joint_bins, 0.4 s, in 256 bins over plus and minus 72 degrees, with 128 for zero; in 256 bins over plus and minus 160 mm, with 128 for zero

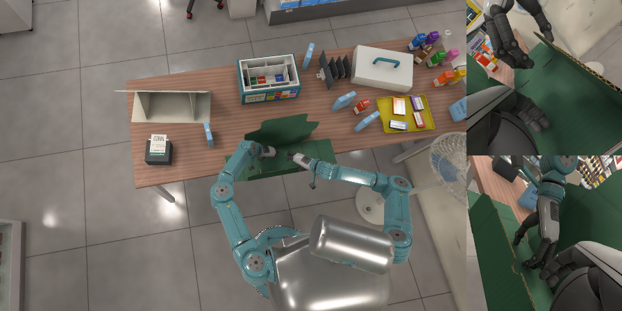R joints 57 36 -74 111 29 -53 40, 482 -51 855, 12 10 -99, 78 61 16, 59, tips 15 10 125, 21 84 125, 4 84 126. L joints 76 20 -94 57 115 -47 -65, 549 70 797, 1 -1 -100, -10 100 -1, 47, tips 16 -18 124, 21 -78 125, 5 -81 125. Torso joints 303. Base. Camera 134 309 2278, 29 -5 -96, -15 -99 0

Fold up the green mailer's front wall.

134 123 126 110 141 136 115 116 128 128 128 128 128 128 128 128 128 128 128 128 128 128 128 128 152 128 129 128 128 128 128 128 128 128 128 128 128 128
